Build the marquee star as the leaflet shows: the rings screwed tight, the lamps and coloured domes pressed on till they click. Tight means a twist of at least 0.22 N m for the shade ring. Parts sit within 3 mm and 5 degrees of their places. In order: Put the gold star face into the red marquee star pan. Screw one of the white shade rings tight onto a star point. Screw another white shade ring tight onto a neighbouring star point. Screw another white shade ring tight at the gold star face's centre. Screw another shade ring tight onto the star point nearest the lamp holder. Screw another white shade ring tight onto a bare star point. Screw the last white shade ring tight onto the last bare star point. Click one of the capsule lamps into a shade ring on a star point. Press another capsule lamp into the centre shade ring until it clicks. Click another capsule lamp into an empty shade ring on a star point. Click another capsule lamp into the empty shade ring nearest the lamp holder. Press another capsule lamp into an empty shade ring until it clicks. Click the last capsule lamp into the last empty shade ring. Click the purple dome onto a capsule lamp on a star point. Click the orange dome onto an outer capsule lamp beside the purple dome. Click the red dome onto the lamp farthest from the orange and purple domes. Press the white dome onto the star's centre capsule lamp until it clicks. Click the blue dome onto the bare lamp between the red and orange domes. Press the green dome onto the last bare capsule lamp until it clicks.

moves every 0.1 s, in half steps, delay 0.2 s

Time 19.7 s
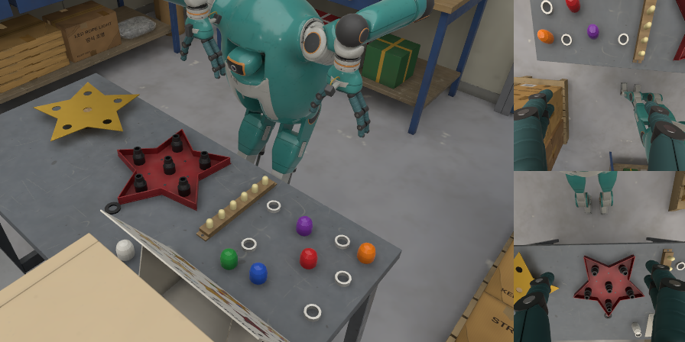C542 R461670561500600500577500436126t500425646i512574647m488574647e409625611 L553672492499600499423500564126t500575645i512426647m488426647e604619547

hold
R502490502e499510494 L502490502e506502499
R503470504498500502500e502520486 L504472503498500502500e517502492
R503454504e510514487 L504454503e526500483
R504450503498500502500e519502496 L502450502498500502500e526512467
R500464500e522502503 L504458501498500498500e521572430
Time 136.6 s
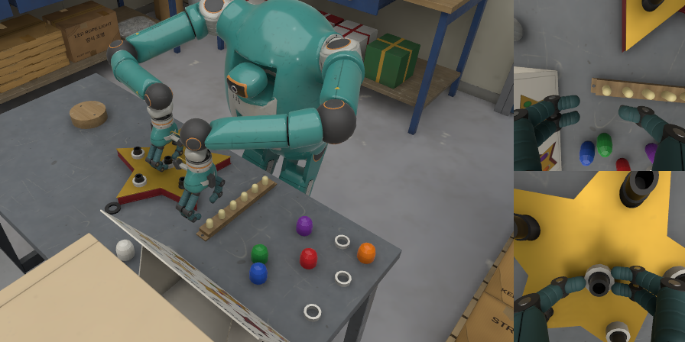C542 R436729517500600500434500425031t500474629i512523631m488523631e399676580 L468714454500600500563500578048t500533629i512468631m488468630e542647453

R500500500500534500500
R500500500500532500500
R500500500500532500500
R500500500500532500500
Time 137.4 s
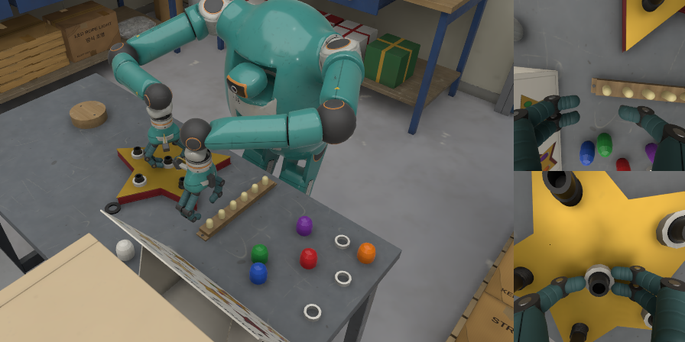C542 R436729517500600500403500476031t500474630i512523631m488523631e399678581 L468714454500600500563500578048t500533629i512468631m488468630e543647453

R500500500500488498500
hold
hold
hold
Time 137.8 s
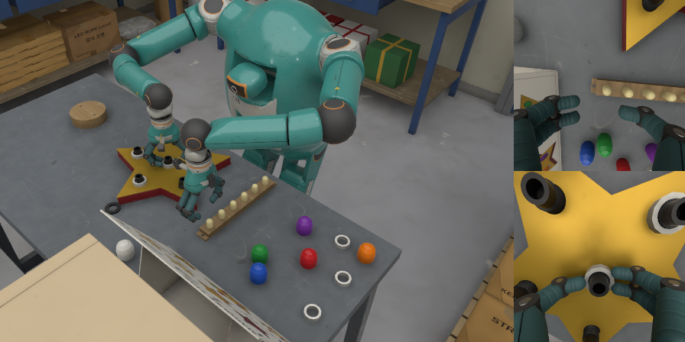C542 R436729517500600500401500487031t500474630i512523631m488522631e400679581 L468714454500600500563500578048t500533629i512468631m488468630e543647453

hold
R502500500500512502500
R502500500500526502500
R502500500500534502500
R502500500500534500500
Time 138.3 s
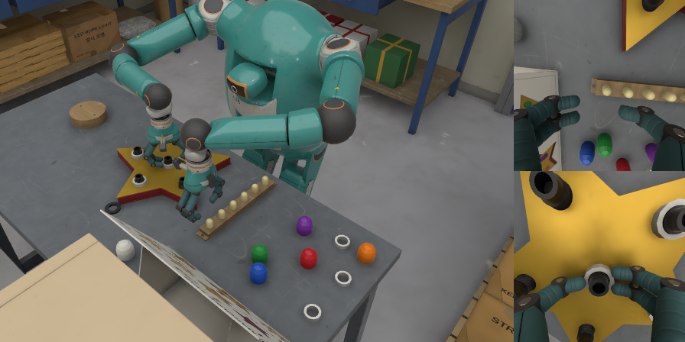C542 R436729517500600500401500486031t500474630i512522631m488523631e400679581 L468714454500600500563500578048t500533629i512468631m488468630e543647453

R502500502500522500500
hold
hold
R500500500500500500500
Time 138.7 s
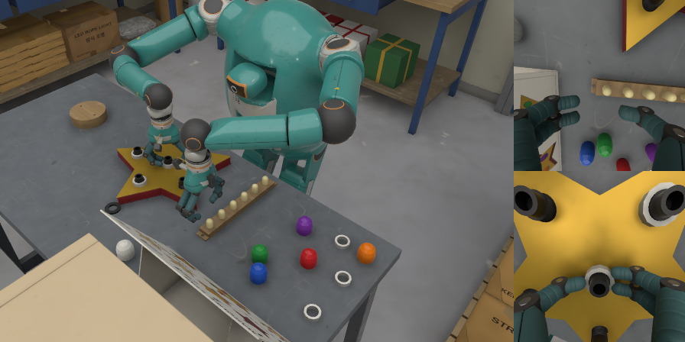C542 R436729517500600500400500505031t500474629i512522631m488523631e400680581 L468715454500600500563500578048t500533629i512468631m488468630e543647453

hold
hold
hold
R502500502500504500500t500515493i500486492m500485493 L521500481500488500500
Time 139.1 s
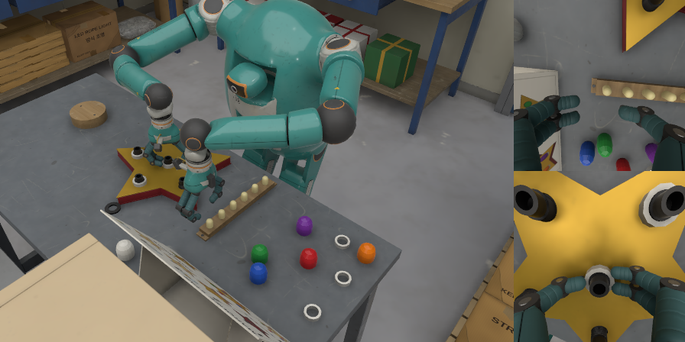C542 R436729517500600500400500504031t500474629i512522631m488523631e400680581 L468714454500600500563500578048t500533629i512468631m488468630e543647453

Rt500507497i500494497m500493497 L543502461500474500500
R502500502502504500500t500499500i500501500m500501500 L568502440500460500500
R502496502t500498500i500502500m500502500 L582504428500450500500
R502478502t500496500i500503500m500503500 L589504419500444500500
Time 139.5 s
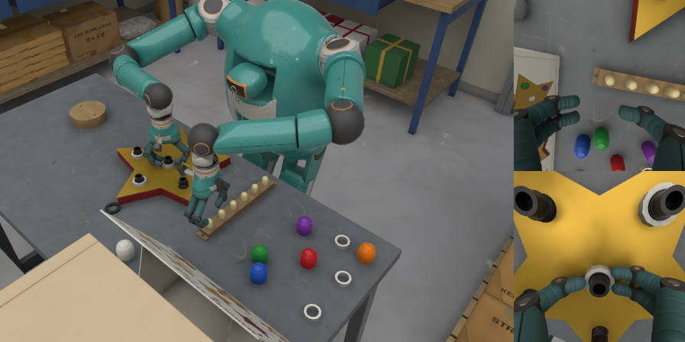C542 R436729517500600499400500505031t500474629i512522631m488523631e400680581 L474715449500600500553500585048t500533629i512468631m488468630e547647453

R500456502t500495500i500504500m500504500 L590504417500444500500
R493438505t500493500i500509499m500508499e484448500 L589502419498446500500
R488432517t500495500i500507499m500506499e478434511 L589504419498446500500
R468434544500496500500t500498500 L589504419500446500500
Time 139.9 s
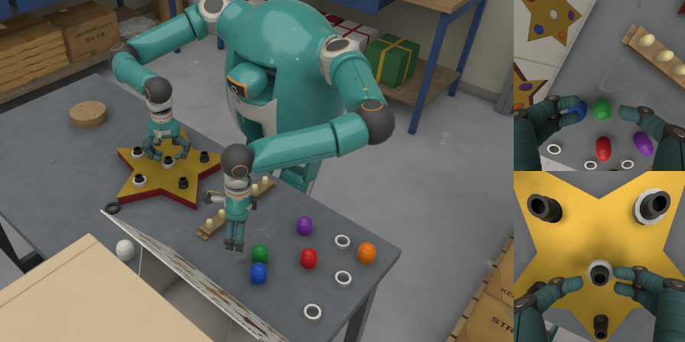C542 R437723517500600500400500506039t500470629i512526631m488527631e399678580 L493715431500600500514500599048t500533629i512468631m488468630e563646452

R448440570500490500500 L589504419500444500500
R438450585500486500500 L587506421500444498500
R436454588500486500500 L587508421498446498500e524498505
R436460588502488498500 L587516421498446500500
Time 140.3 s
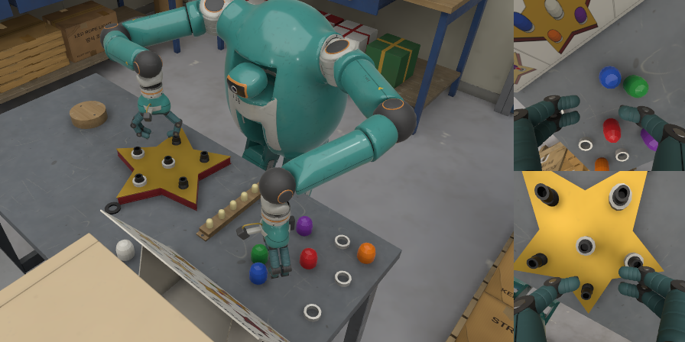C542 R429709528499600499400499502048t500467629i512532631m488532631e394666589 L512716413500600500473499596048t500533629i512468631m488468630e574646453

R441466583502488498500 L582524426498450500500
R453484564502490500500 L562532446498464500500
R470502542502494500500 L534532468498480500500
R485508520500496500500 L514522486500490500500
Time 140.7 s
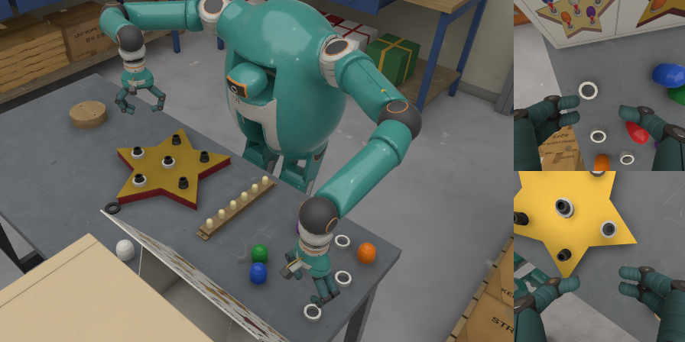C542 R416701547500600499400500492048t500467629i512532631m488532631e390658612 L530721397500600500439500579048t500533629i512468631m488468630e578647454

R493502505
hold
hold
hold
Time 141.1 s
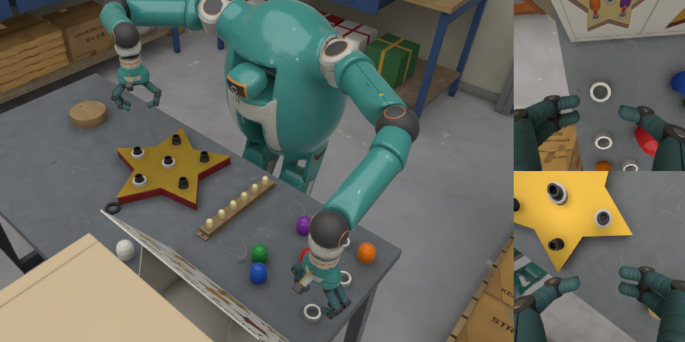C542 R413702550500600499401500490048t500467629i512532631m488532631e390657620 L533724394500600500434499575048t500533629i512468631m488468630e577650453

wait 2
L496520499
L494540499
L496550499498500498500
L498546498
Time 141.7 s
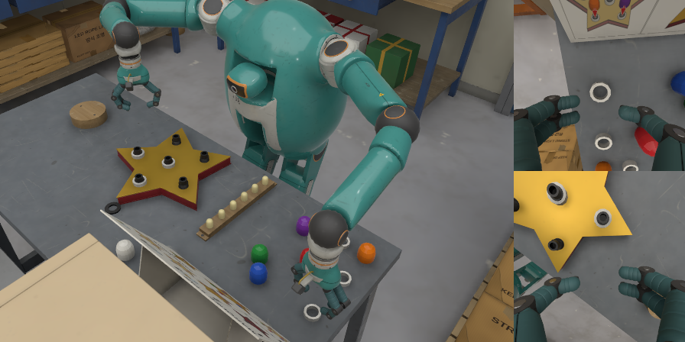C542 R413702550500600500401499490048t500467629i512532631m488532631e390657620 L533726394500600500434500575048t500533629i512468631m488468630e577651453

L500540500
L500532500t500497500i500504500m500505500
L500520500t500496500i500505500
L500510500m500505500
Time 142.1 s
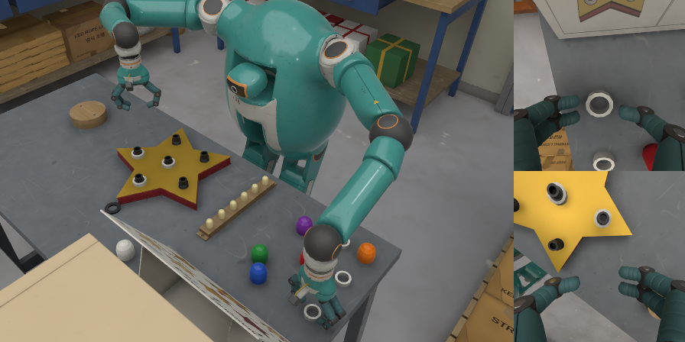C542 R413702550500600500401500490048t500467629i512532631m488532631e390657620 L532735394501600500434501575048t500533629i512468631m488468630e574656453

Lt500494500i500505500m500505500
Lt500495500i500505500m500505500
Li500505500m500505500
Lt500502500i500505500m500500501
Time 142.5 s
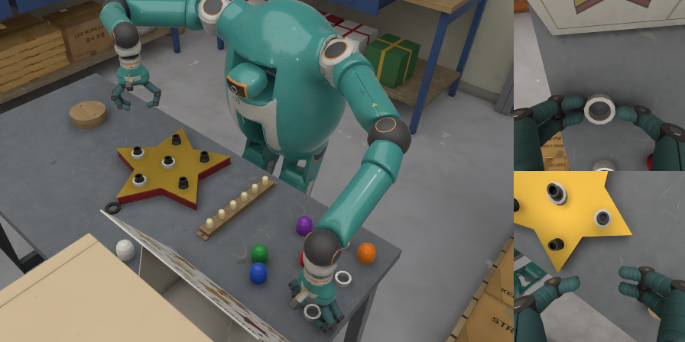C542 R413702550500600500401499490048t500467629i512532631m488532631e390657620 L532738394501600499434501575039t500529629i512473631m488473630e574657453

Lt500501499i500501499m500501499
Lt500496498i500503498m500504498
Lt500493497i500504497m500506497
L500500500502500502500t500496499i500502499m500503499
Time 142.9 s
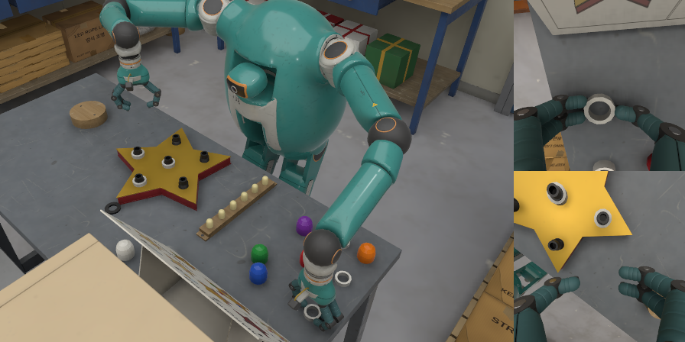C542 R413702550500600500401500490048t500467629i512532631m488532631e390657620 L532738394501600499434501575035t500528629i512477631m488475631e574657453

Lt500496499i500502499
Lt500495499i500503499m500504499
Lt500495498i500504499
Lt500493497i500506498m500506498
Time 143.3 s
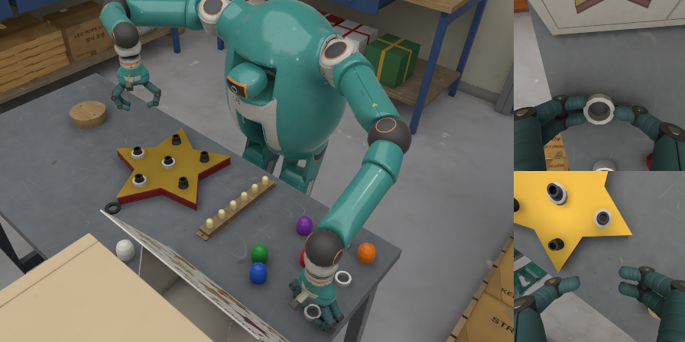C542 R413702550500600500401500490048t500467629i512532631m488532631e390657620 L532738394500600500434500575033t500526629i512477630m488476630e574657453

Lm500507498
L500496502t500493498i500507498
L499474504
L495448507500492498500
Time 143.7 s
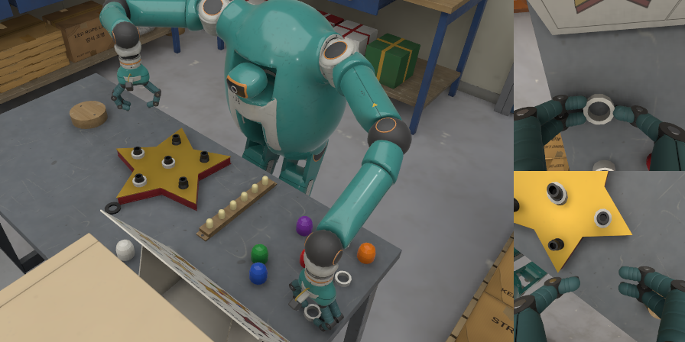C542 R413702550500600500401500490048t500467629i512532631m488532631e390657620 L532738394500600500434500575032t500526629i512477630m488476630e574657453

L476430527500472498500t500492497
L455426553500452500500m500507498
L438442573500434500500i500507497m500508497
L431464584500422498500t500491496i500508497m500509497e499466504
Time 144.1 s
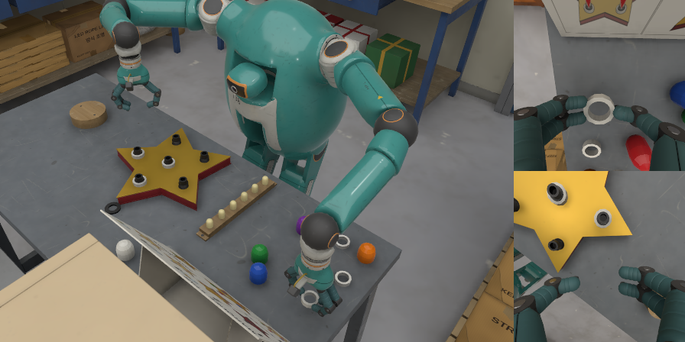C542 R413702550500600500401499490048t500467629i512532631m488532631e390657620 L529727399500600500424500565032t500526629i512477631m488476630e576652453

L426482587500414498500t500490496i500509497e488474500
R500500500 L424490589500412500500
L426498591502412500500
L424496591500412500500
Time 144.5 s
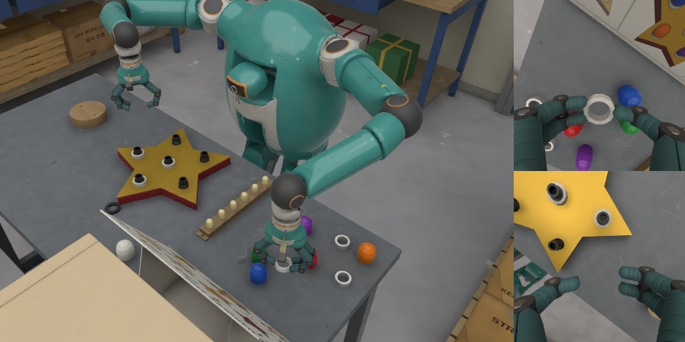C542 R413702550500600500401500490048t500467629i512532631m488532631e390657620 L514719417500600499401500513031t500526629i512477631m488477631e577644454

L424498591500412500500
L424500591500412500500
L424500591500412500500e440494494
L424498591500414500500
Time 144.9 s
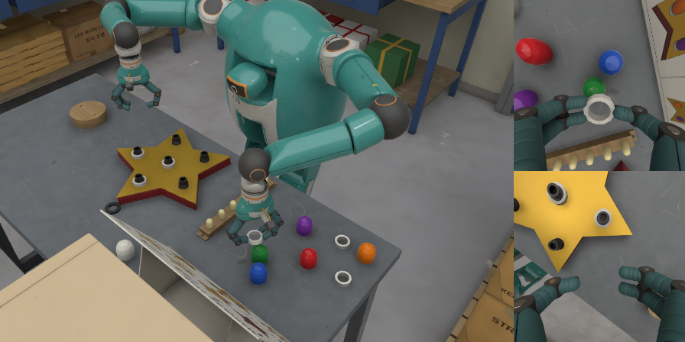C542 R413702551500600500401499490048t500467629i512532631m488532631e390657620 L498719436500600500413500451031t500526629i512477631m488477631e570643453

L424498591500412500500
L424498589500412500500
L426498589500412500500
L424498591500412500500
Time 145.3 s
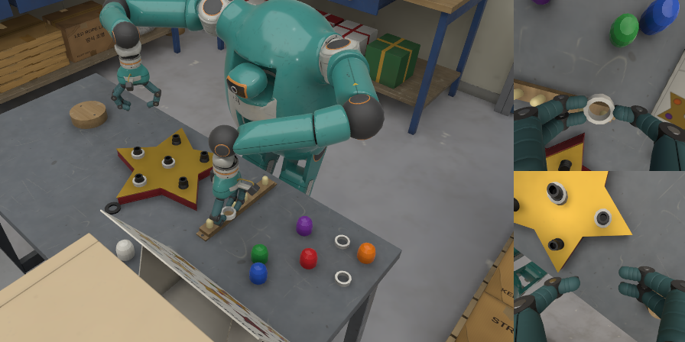C542 R413702550499600500401499490048t500467629i512532631m488532631e390657620 L481719456500600500459500409031t500526629i512477631m488477631e556643452

L424500591500414500500e408496522
L424500591500414500500
L426502589500414500500
L430512586500418500500
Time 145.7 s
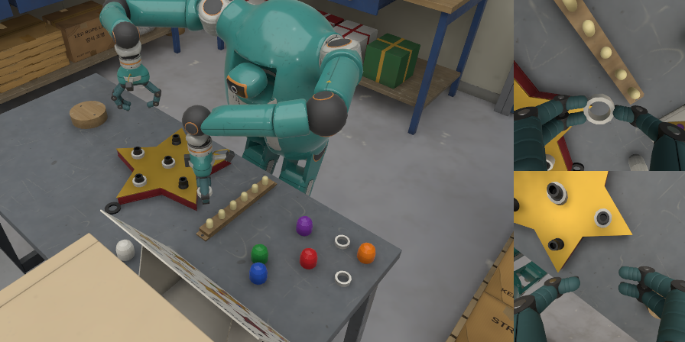C542 R413702550499600500401499490048t500467629i512532631m488532631e390657620 L465718476500600500522500402031t500526629i512477631m488477631e537643455

L445516563498436502500
L464516542500458502500
L484512518500480500500
L497504506500494500500
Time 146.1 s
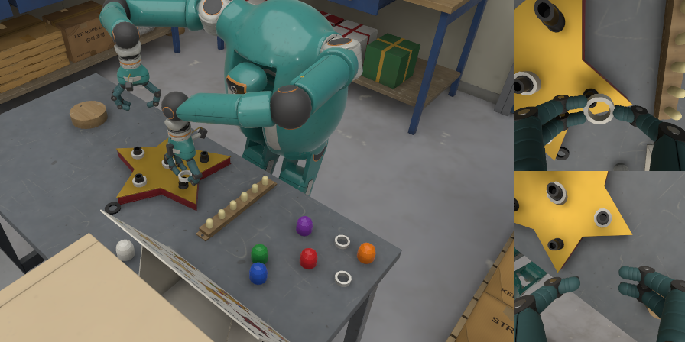C542 R413702551500600500401500490048t500467629i512532631m488532631e390657620 L452721492500600500568500427031t500526629i512477631m488477631e519644462

hold
hold
hold
hold
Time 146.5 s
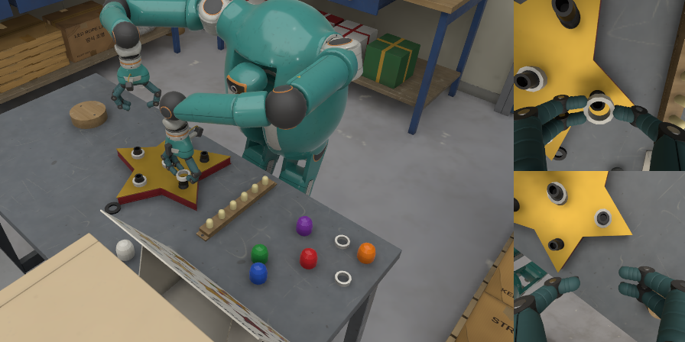C542 R413702550500600500401500490048t500467629i512532631m488532631e390657620 L451722494500600500572500430031t500526629i512477631m488477631e517645464

hold
L496516499
L494530501
L496536501
L498530500500508502500
L500518498500546502500
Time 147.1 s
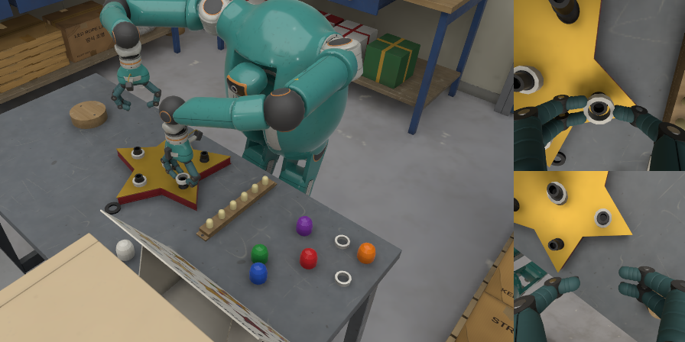C542 R413702551500600500401500490048t500467629i512532631m488532631e390657620 L450726494500600500572500430031t500526629i512477631m488477631e516647464

L500508500502586500500
L500504500500608500500
L500504500500614500500
L500504500500614500500
